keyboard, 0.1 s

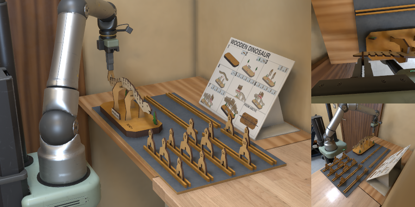R -201 575 2008, 0 100 0, 41 0 -91, 5. Base. Camera 750, -1 34 94, 100 3 0

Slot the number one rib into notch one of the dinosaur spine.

> f5 x5
